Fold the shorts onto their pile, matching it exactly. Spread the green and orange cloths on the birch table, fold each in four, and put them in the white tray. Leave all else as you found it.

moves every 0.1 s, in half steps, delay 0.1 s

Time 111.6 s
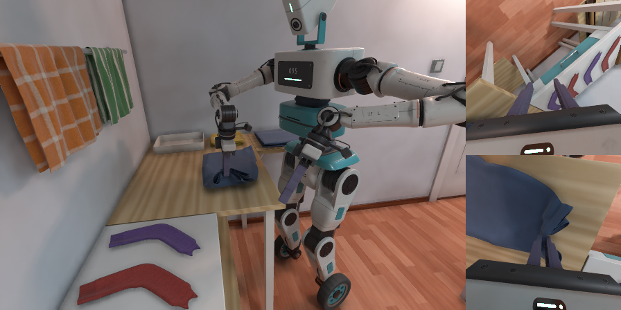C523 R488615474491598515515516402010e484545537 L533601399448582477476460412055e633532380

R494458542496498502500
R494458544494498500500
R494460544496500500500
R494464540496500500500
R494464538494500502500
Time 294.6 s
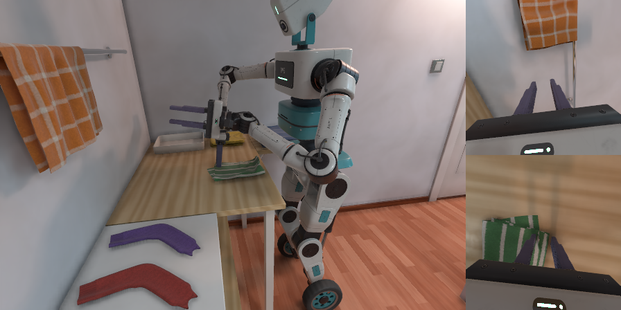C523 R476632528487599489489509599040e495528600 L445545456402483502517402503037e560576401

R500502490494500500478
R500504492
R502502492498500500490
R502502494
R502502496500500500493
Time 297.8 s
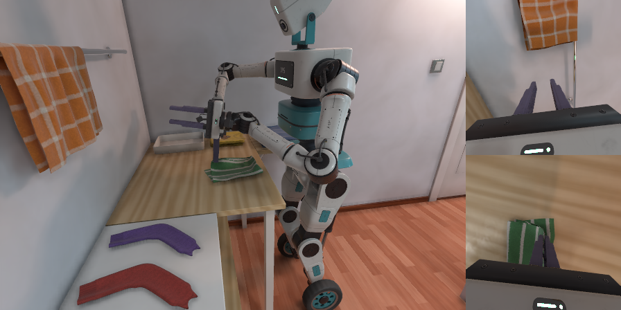C523 R474621516490598481479517596004e493524596 L444546456402483502517402503037e560576401

hold
hold
hold
L500510500504502494497
L500520502505504486496
L500524504507506484500
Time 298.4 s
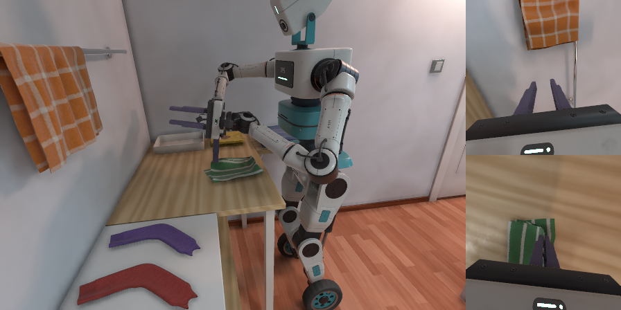C523 R474621516490598480478517596004e493524596 L444547456401485502515401502037e560576401

L500526504507508482497
L500528504507508480500
L500530506509508480500
L502532508509508480500
L502534510509508478497
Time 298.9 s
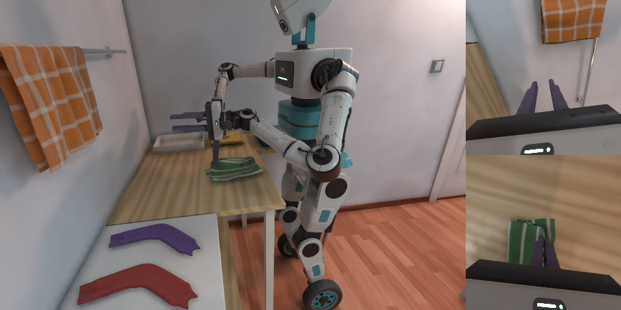C523 R474621516490598480479517596004e493524596 L445554457400502508498400493031e560571397

L505536512509508476500
L505538512511510475500
L505540514511510475500
L505542516511510475496
L507544518511510473500
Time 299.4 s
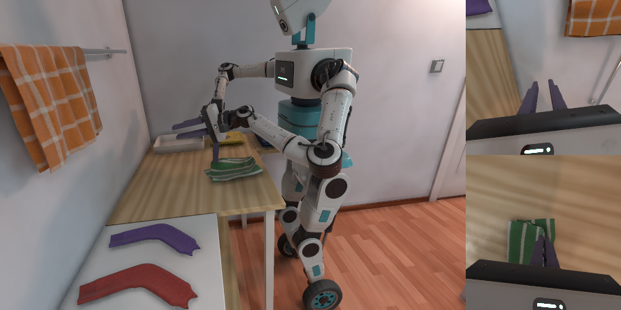C523 R474621516490598480479517596004e493524596 L446564460404522518475404485028e558566393

L507544518511510473500
L509546520511510471500
L509548522511510471497
L509546522511510473500
L511546524513512473500
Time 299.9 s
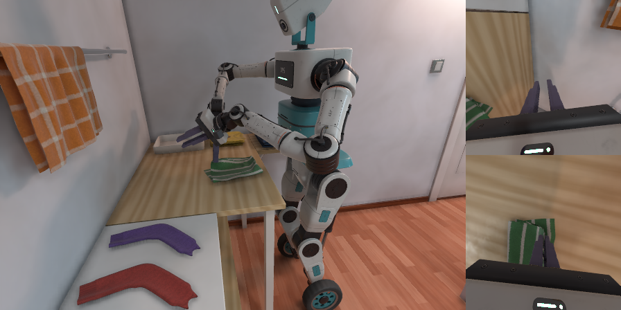C523 R474621516490598480479517596004e493524596 L448577466415543530450416478021e555562391

L511546524513512471500
L511548524513510471497
L513548529513510471500
L514548533511510473500e476492509
L514546537511510473500
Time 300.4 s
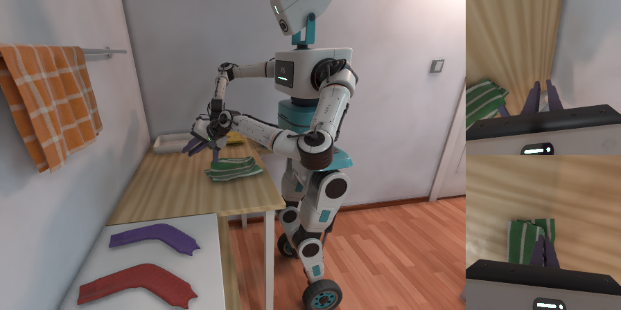C523 R474621516490598480479517596004e493524596 L451590473433559544427436475018e551559392

L516548541511510473496
L516548543511510473500
L516546545511510473500
L516546549511510475500
L516546551511510477497
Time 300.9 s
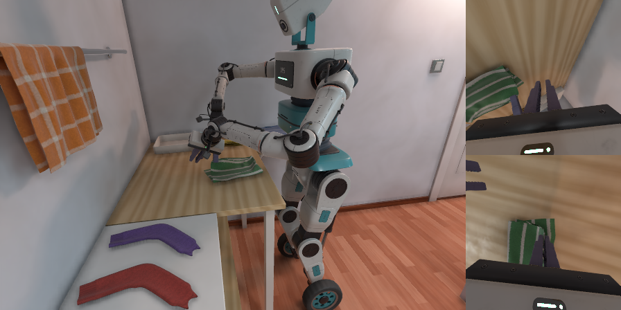C523 R474621516490598480479517596004e493524596 L455603485454568557412459477014e544560398

L516544551511510477500
L516542549509508478500
L516542549509508478500
L514540547509508480500
L514536545507506482500
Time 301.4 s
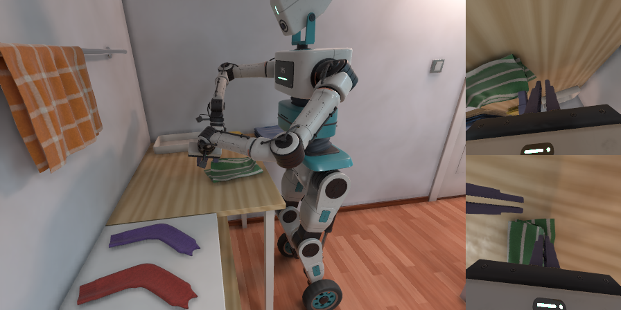C523 R474621516490598480479517596004e493524596 L459615499475569567403481483011e537566409

L514534543507506482497
L512532541507506484500
L510528538505506486496
L507522526
L503518514500500498495
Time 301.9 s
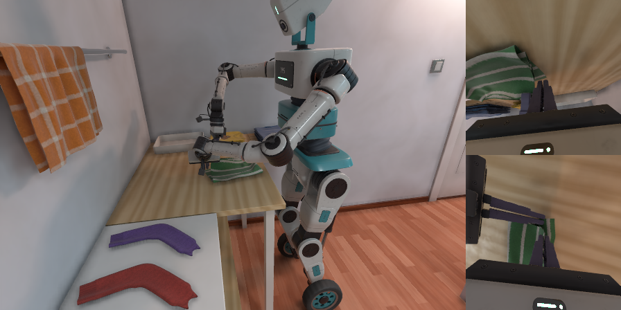C523 R474621516490598480479517596004e493524596 L462625511491567574401499489003e532570422

L500518510
L501520512
L501518512
L500514508
L500506504
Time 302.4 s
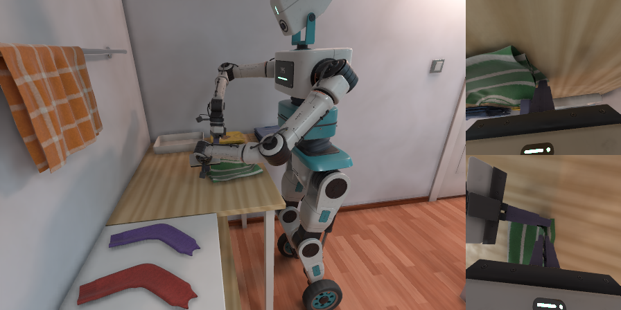C523 R474621516490598480479517596004e493524596 L463630515492567574401500489000e531572426

L502506500500500500500
hold
hold
R496498498498498500500
R492498498
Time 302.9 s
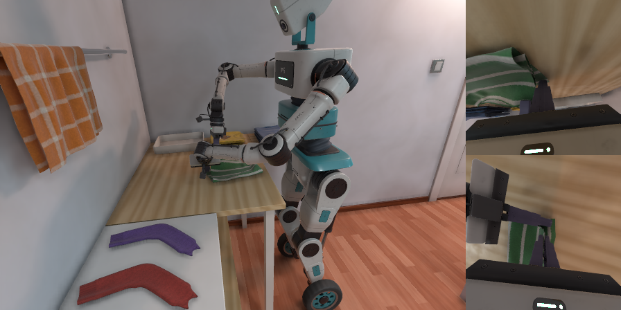C523 R474621515490598480478517596004e493524596 L463630515491567574401500488000e532572426

R490498498498496498500
R490496498496496498500
R490496498494496498500
R488496497496496500500
R488496497496496500500
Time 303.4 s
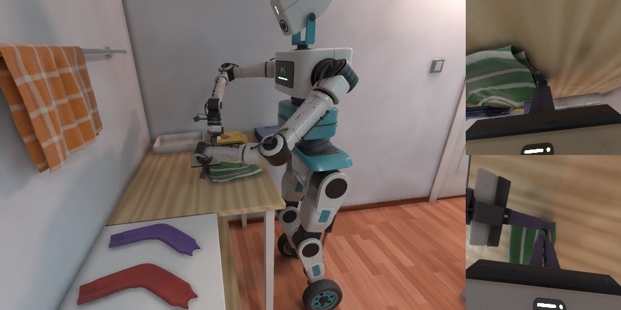C523 R472620515492597476475521595004e494525598 L463630515491567574401500488000e532572426

R488496497496496500500
R488498499496496498500
R490498498
R496498498498498500500
hold
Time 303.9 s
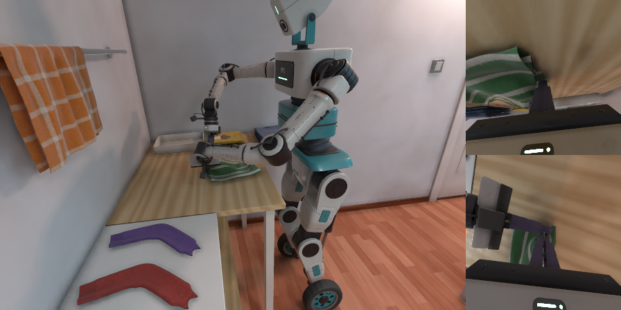C523 R469619514494596474473524593004e494525598 L463630515491567574401500488000e532572426

hold
hold
L498498496
R498500500 L496490490
L493482486
L493476484
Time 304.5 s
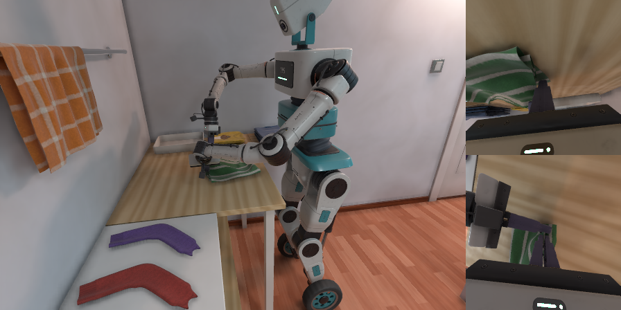C523 R469619514494596473472524593004e494525598 L462629514491567574401500489000e531572426

L495476482498500500500
R500502500 L497478480494500500500
R500506500 L499478478490500502500
R500510500502500500500 L501478474488500503500e495476474
R500514500502498502500 L503478474490500502500e495474474
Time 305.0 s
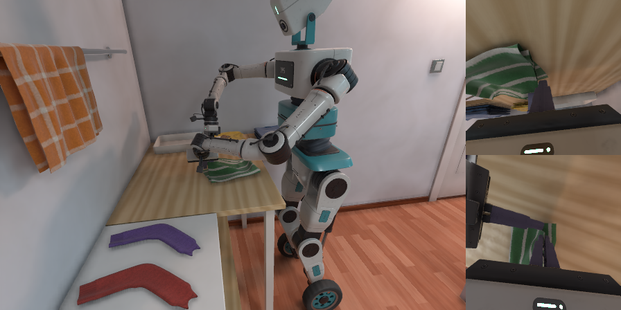C523 R469620514494596473472524593004e494526598 L461622508490571570401498488000e531568421

R500516500502498502500 L501478472490500502500e497478478
R498518502504500502500 L501480474488500501500
R498518502 L499478474490500500500
R498518502502498500500 L501482474490500502500
R498518500504498502500 L503484476490500502500
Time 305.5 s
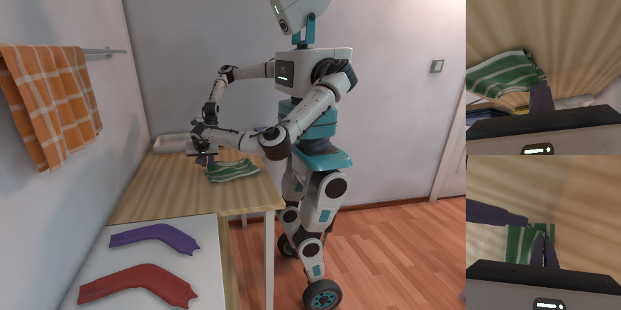C523 R468625515493597476472521594004e493527596 L461616501489577562401495488000e530562415

R498516500504498502500 L503486478492500500500
R498516502e495502486 L501488480494500500500
R500514502502500500500 L499494488
R498510500 L502498498498500500500
R500508500502500500500
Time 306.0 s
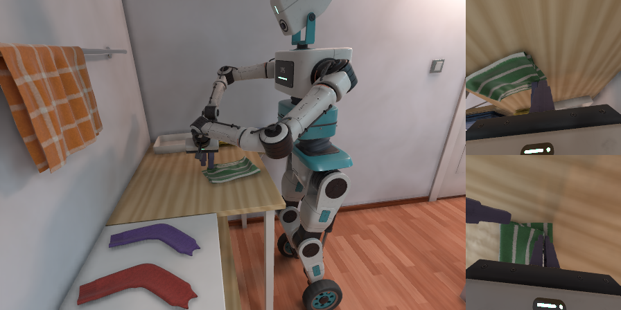C523 R468629515492597479471518594004e492528593 L462613496488581558401493489000e530559412

hold
hold
R498504506508498502512
R497504514514498505524
R495504516518500505500
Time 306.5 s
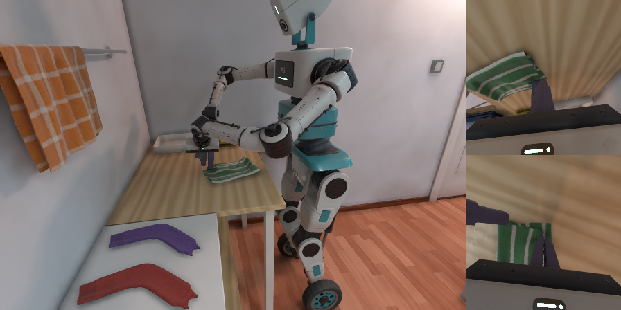C523 R467630516491598483470513594004e492528591 L462613496488581557401493489000e530559412

R495500516518500505536
R495496518518500505500
R493494520516500505524
R493494520514500505500
R493492522510500504500
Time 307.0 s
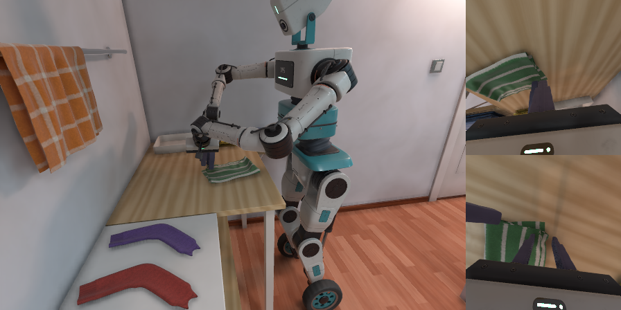C523 R466629521486599499470497595046e490526586 L462613496488581558401493489000e530559412

R493488520506500502500
R495482518504500502500
R497474514
R496464510502500500500
R498450504500500498500
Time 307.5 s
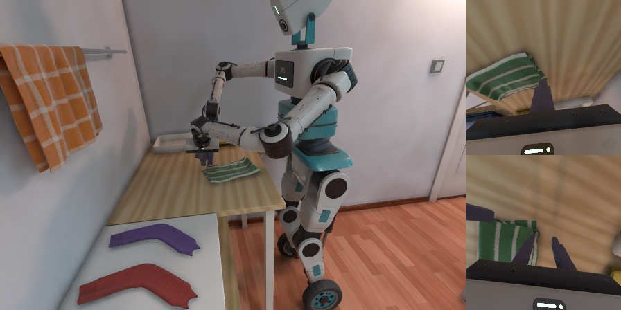C523 R464624526484599504470491595046e491522587 L462613496488581558401493489000e530559412

R500444500498500498500e507462518
R500464500
R500488500
hold
hold
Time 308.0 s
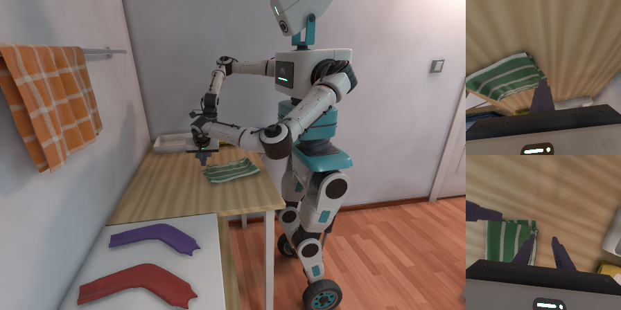C523 R464615526485599503470492595046e492516590 L462613496488581558401493489000e530559411

hold
R502502500498500500500e503526516
Re503552524
Re505560520
R498500500e509564518
Re511578518
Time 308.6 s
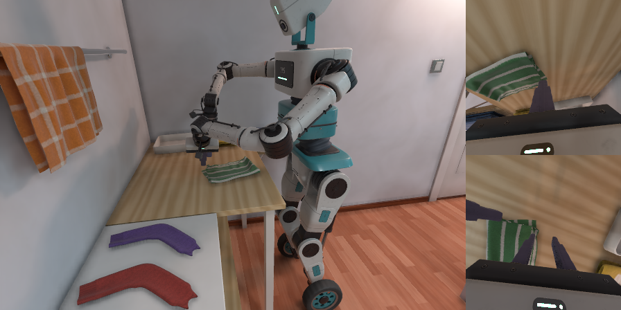C523 R464615526485599502470493595046e492522593 L462613496488581558401493489000e530559412

Re513566511
Re514562507
Re514560501
Re516560497 L500502500
Re516554495
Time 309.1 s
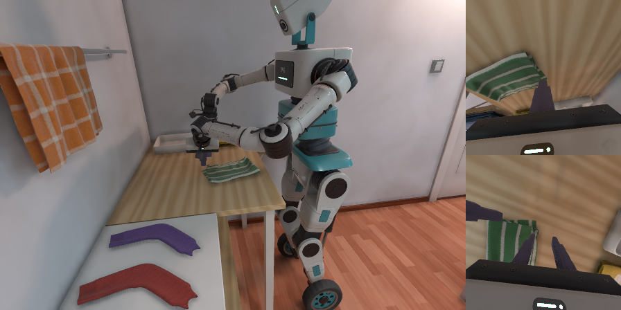C523 R464615526485599502470493595046e496542596 L462613496488581558401493489000e530559412

hold
Re504512496
hold
hold
hold
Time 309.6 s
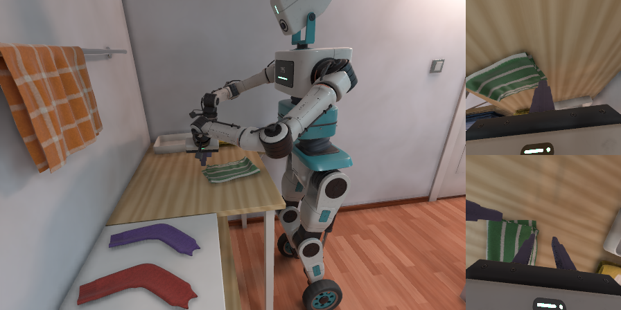C523 R464615526485599502470493595046e498549596 L462613496488581558401493489000e530559412

B496500500
B487500499
B475500497
B463500495
B453500494
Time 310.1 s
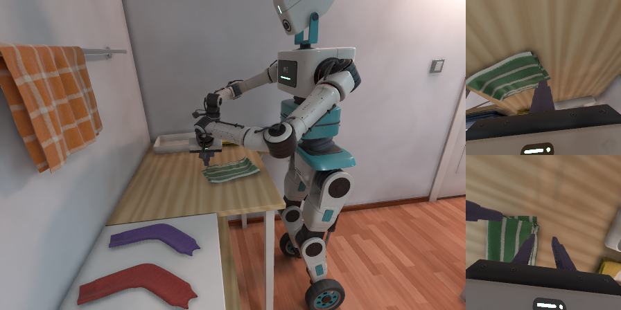C523 R469615527485599502470493595046e504549597 L467614498488581558401494489000e535559413

B445500494
B440501494
B438501493
B438500493
B441500493
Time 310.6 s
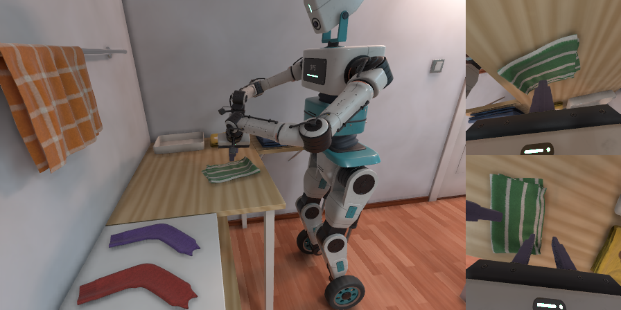C523 R501615535485599503472493596046e536549604 L498613505490581558401493491000e563559419

B447500494
B454500495
B463500496
B474501497
B487500498
